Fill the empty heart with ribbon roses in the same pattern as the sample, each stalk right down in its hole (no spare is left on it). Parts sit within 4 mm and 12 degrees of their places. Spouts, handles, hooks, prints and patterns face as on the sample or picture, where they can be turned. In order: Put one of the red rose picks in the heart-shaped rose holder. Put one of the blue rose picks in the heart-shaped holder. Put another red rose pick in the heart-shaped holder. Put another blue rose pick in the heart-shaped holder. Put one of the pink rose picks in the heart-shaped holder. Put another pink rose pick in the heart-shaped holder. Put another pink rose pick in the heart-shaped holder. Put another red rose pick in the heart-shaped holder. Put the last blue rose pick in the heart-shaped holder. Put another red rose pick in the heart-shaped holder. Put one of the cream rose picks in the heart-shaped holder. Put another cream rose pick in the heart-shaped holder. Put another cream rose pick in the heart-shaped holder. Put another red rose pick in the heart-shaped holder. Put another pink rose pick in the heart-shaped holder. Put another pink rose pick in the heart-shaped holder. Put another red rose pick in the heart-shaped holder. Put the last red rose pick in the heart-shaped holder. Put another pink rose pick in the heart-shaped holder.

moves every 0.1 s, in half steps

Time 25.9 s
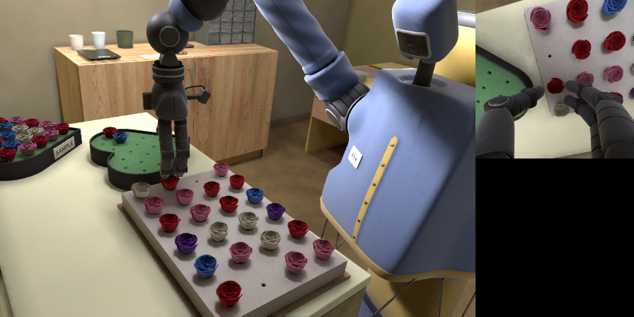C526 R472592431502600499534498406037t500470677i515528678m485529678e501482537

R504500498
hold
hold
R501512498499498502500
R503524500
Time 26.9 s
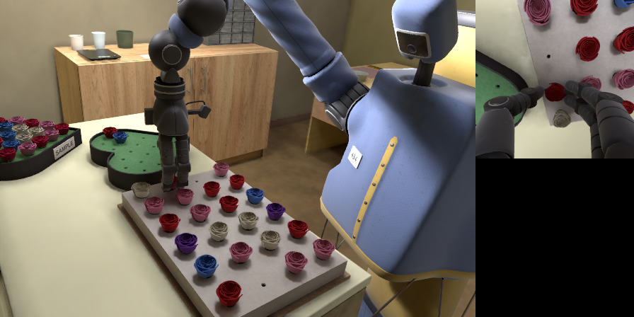C526 R472600431501600498535498406037t500470677i515528678m485529678e497486538

hold
R503498500
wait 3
Rt500505500i500495500m500495500
hold
Rt500505500i500495500m500495500
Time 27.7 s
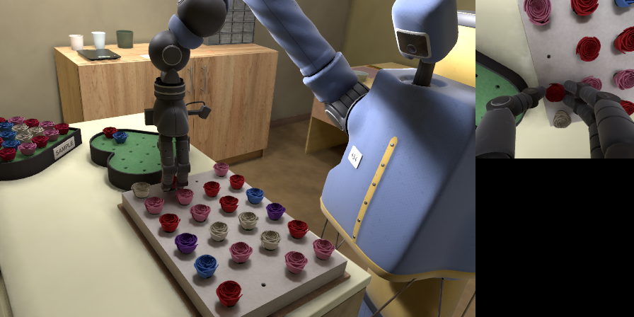C526 R472600431501600498535497406030t500473677i515525678m485525679e497486538

Rt500501500i500499500m500499500
Rt500504499i500498499m500497499
Rt500507497i500496498m500495498
Rt500508497i500494498m500494498
hold
R501492498t500507498m500494498
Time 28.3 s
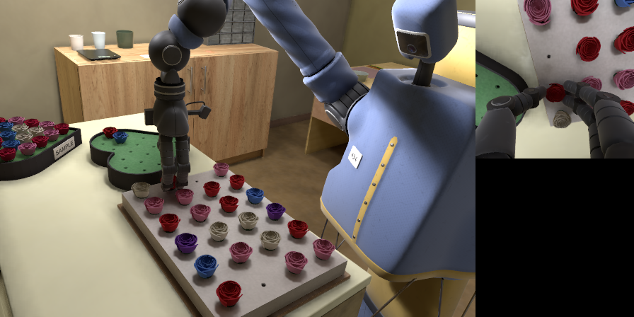C526 R472600431501600498535498406028t500474676i515525678m485525678e497486538

R501482498
R504468498e516484500
R504454498
R496444505
R482442516500502500500
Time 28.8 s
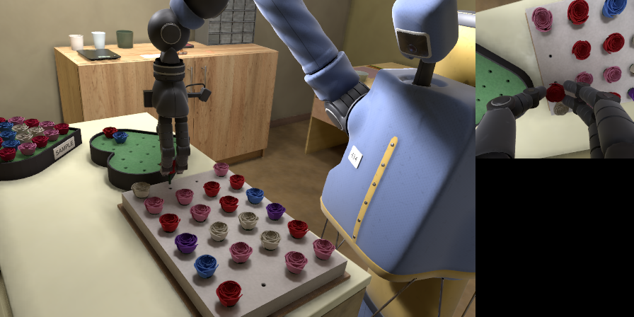C526 R471590432501600498535497406028t500474676i515525678m485525678e501481539

R463448532
R448458548502502501500e519486524
R436470559e512492526
R431482562502502501500e503500528
R429494561500504500500e497506526
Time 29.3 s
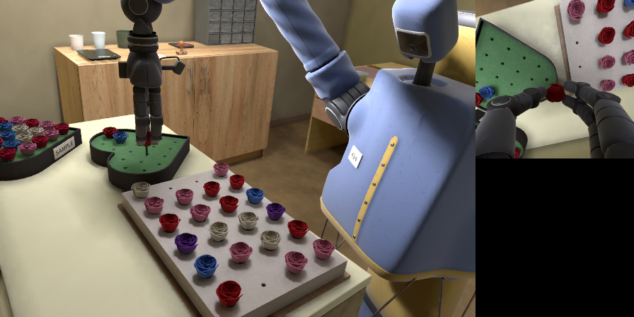C526 R455582447501600497533497406028t500474676i515525678m485525678e505479547

R431500562
R436502559502502501500
R442506551
R457512540503502503500
R471514525502504501500
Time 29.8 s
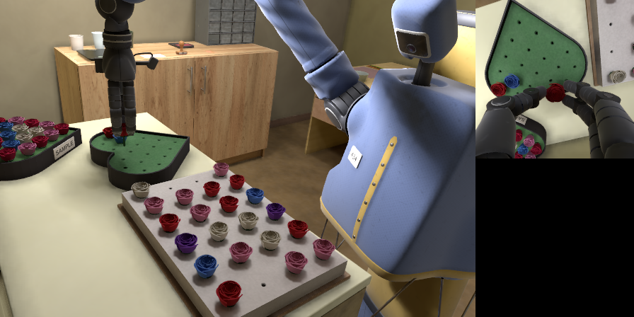C526 R439584460502600498531497405028t500474676i515525678m485525678e503482552

R487510513e495506503
R496504505
hold
hold
R503516500
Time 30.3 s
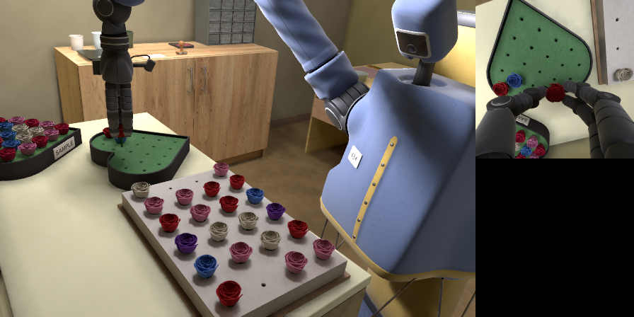C526 R438586462501600498530498405028t500474676i515525678m485525678e503482553

R504532501502500501500
R502534501
R501526498
R504524498
R504524498
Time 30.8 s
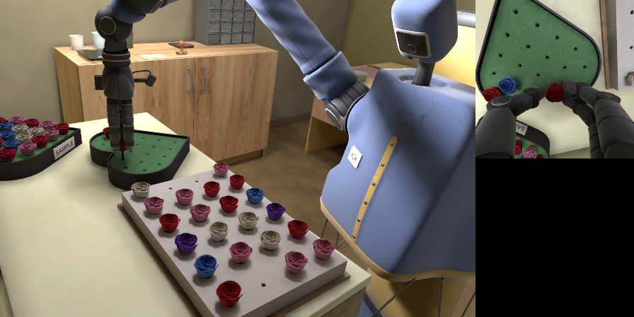C526 R438595462501600499530498405028t500474676i515525678m485525678e499486554

R501524498
R501524498e477526509
R503522500e473532514
R502516501e477528512
R503506500e486518507
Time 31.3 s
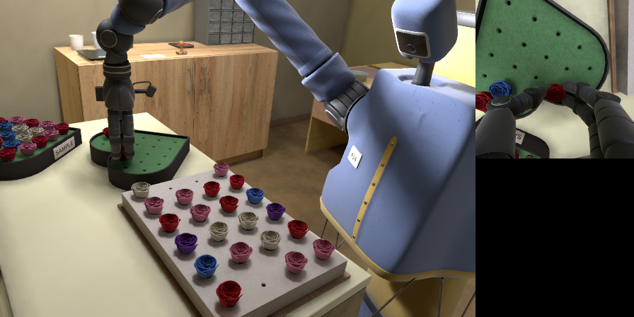C526 R438601462501600498530498405028t500474676i515525678m485525678e494492556

Re493508502
hold
hold
R501498498t500505499i500496499m500495499
Rt500502500i500498500m500498500
Rt500499500i500501500m500501500
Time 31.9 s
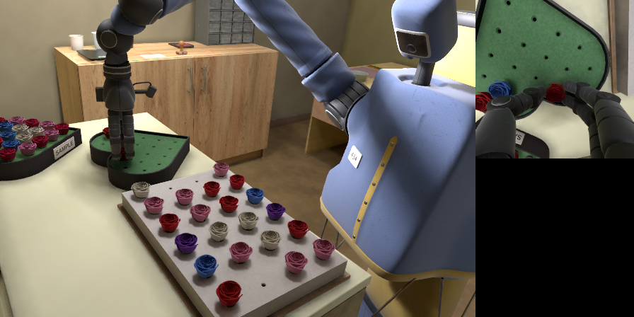C526 R438601462501600498530498405031t500472677i515525678m485526678e494492557

Rt500498500i500502500m500502500
Ri500503500m500502500
Ri500502500m500502500
R503496500
R504488498t500499500i500501500
R504478498m500501500
R501466498t500499500
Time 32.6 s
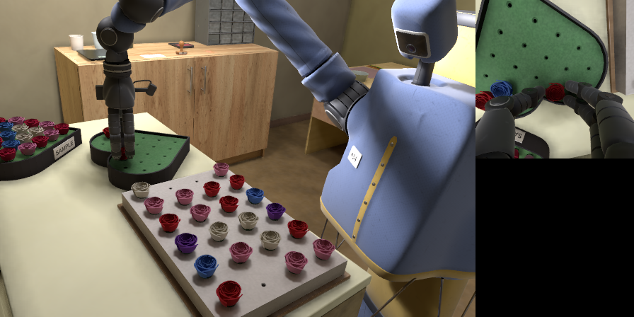C526 R438599462501600498530498405035t500471677i515528678m485528678e494491557

R505456497t500499500
R526448488
R550448477e524474493
R575460463500498500500e524476493
R591476456e516484493
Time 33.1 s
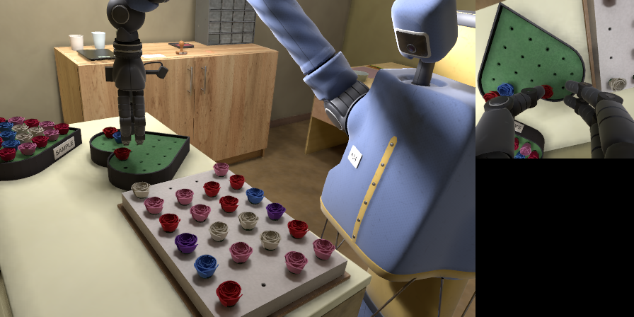C526 R448587457501600498530498405036t500470677i515528678m485528678e500485556

R598488454e509490492
R599496452e503494490
R600500451498498499500e500496487
R600500451e501496483
R599498452500498497500
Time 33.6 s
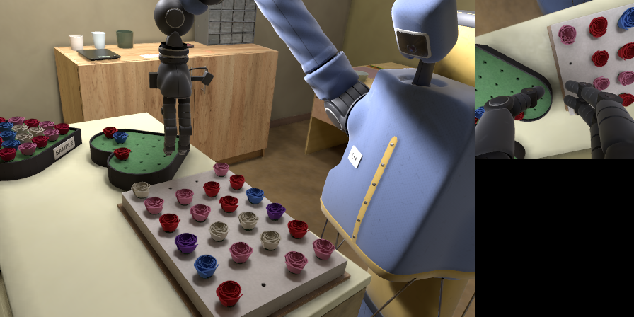C526 R474586445500600498531498405036t500470677i515528678m485528678e503482552

R599498452500498497500
R600500451
R602502452500498497500e501494467
R602502452e502492463
R599504452498498499500e499496460
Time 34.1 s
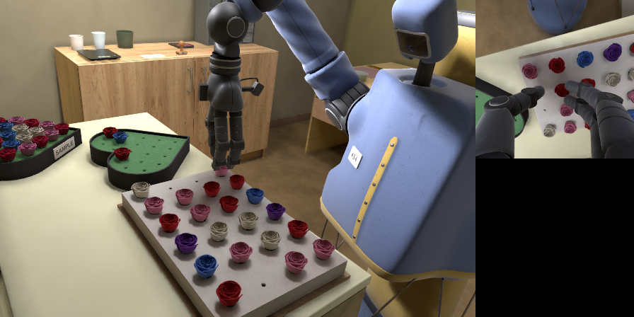C526 R501586432500600499533499406036t500470677i515528678m485528678e505479542

R591514456e493502458
R579522461500498497500e489508460
R556526473500498497500e484512469
R531526484e483514483
R514516493
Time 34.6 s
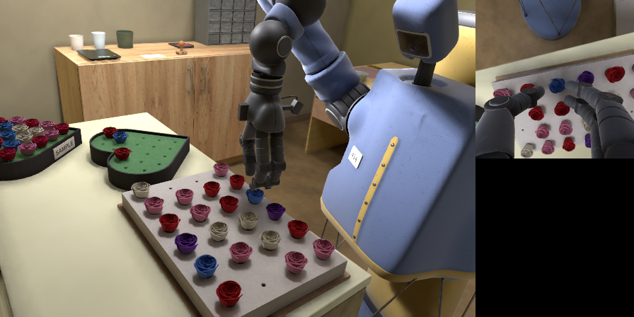C526 R518592423500600499534499406036t500470677i515528678m485528678e503479532

hold
hold
hold
R500510497
R500520497
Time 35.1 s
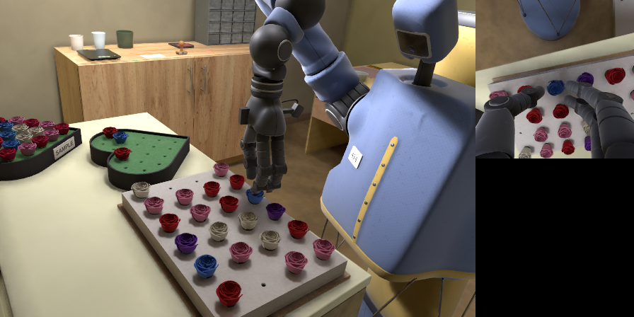C526 R518594423501600498534498406036t500470677i515528678m485528678e502480531

R500526497
R501524498
R503520500
R503512500
R503506497
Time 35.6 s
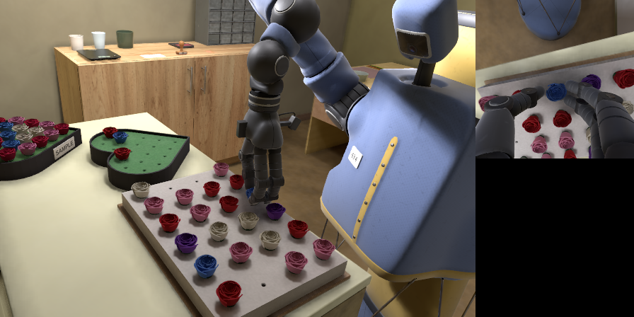C526 R518600423501600499534498406036t500470677i515528678m485528678e499484530

hold
R503498500
hold
hold
hold
Rt500505500i500495500m500495500
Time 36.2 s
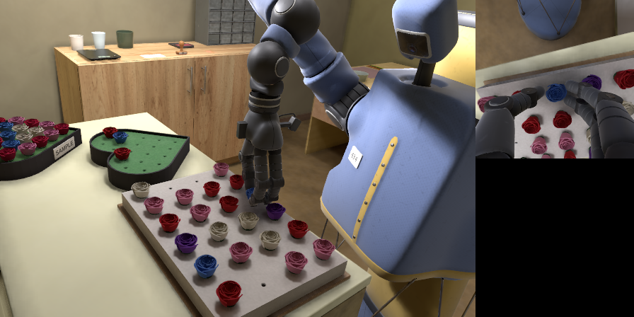C526 R518600423501600498534498406036t500470677i515528678m485528678e499484530

hold
Rt500505500m500495500
Rt500501500i500499500m500499500
Rt500504498i500498499m500497499
Rt500507497i500495498m500495498
Rt500508497i500494498m500494498
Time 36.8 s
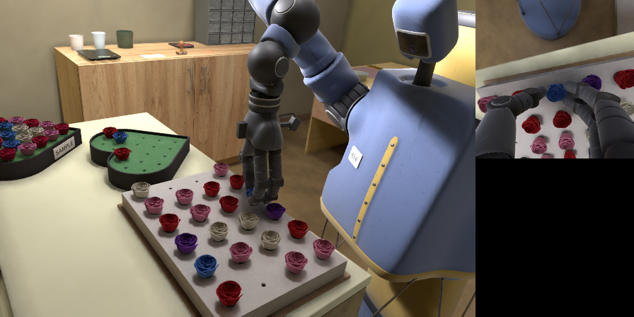C526 R518600423501600498534498406029t500474676i515525678m485525678e499484530

hold
R501492498
R501482498e508492509
R503468500e513486513
R504456498e516484516
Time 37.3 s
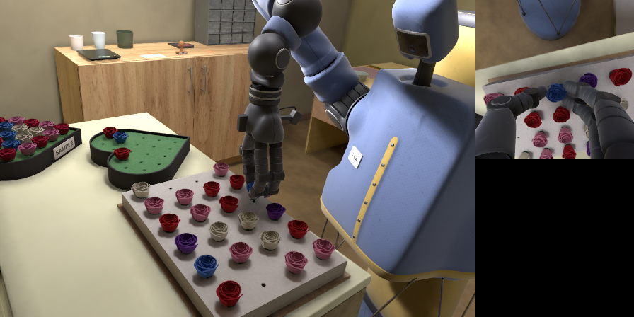C526 R518596423501600498534498406028t500474676i515525678m485525678e501482531

R492444504500498500500e521480522
R473434514500496500500e525478536
R450438526e521484546
R428454540500496500500e516492550
R412472547e506500549
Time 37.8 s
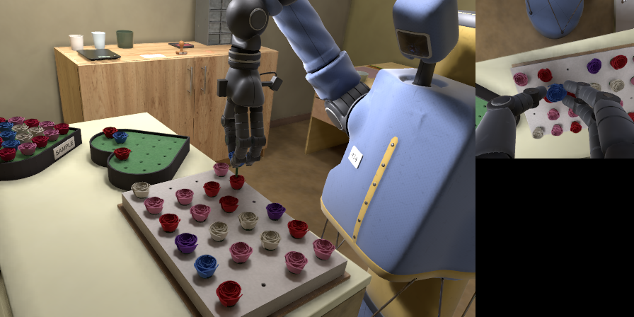C526 R505581430502600498537497407028t500474676i515525678m485525678e507477541

R405486549502496501500e500504544
R404496550502496501500e498508537
R407498550502496501500e498508534
R407498550500496503500e497508532
R405498552502496504500
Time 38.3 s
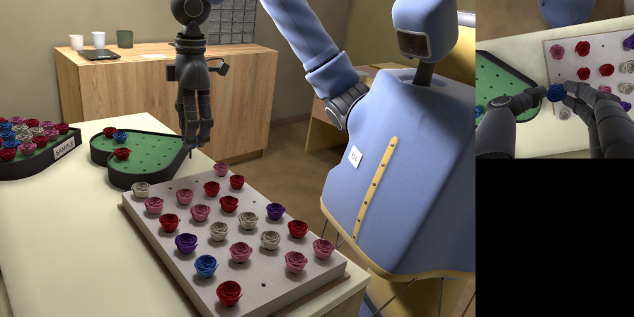C526 R479580444502600497541497409028t500474676i515525678m485525678e506479552

R403500552503496503500
R404500550502496501500
R408504549500496503500e494510513
R416510545502496504500e494508508
R435516535502496504500e487512503
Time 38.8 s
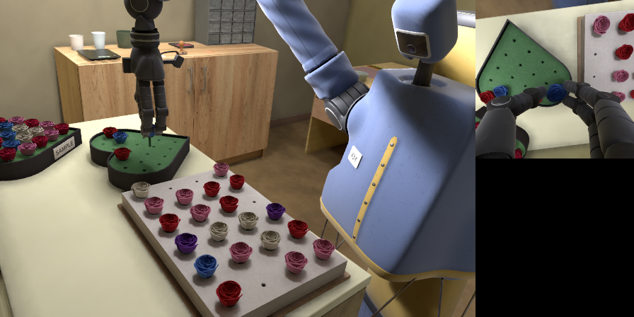C526 R454582458502600498544497410028t500474676i515525678m485525678e505482557

R457522521e485514503
R477518512502498501500
R495508503502498501500
hold
hold
